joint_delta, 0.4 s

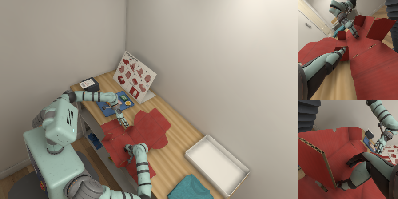R joints 47 40 -45 106 95 -80 -6, 432 -54 815, 0 0 -100, 7 100 0, 53, tips 12 7 104, 17 73 105, 3 73 105. L joints 58 56 -51 84 127 -74 -30, 522 188 842, -9 -6 -99, -19 98 -4, 24, tips 46 -88 62, 23 -120 82, 3 -129 86. Torso joints 216. Base. Camera 4 -562 2012, 52 48 -70, 75 -65 11

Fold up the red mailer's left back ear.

R493498500494497505490503t500499500i500500500m500501500 L515432468490393544515501t499500500i500500500m501500500 B500500500
